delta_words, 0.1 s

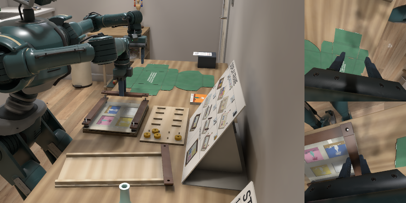R -130 511 1274, 0 100 0, 17 0 98, 25. L -83 433 1494, 0 100 0, -99 0 17, 60. Base. Camera 588, 0 40 92, 100 0 0

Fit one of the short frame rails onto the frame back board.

R down 3 tipaway 0 close 12 L right 0 B500500500
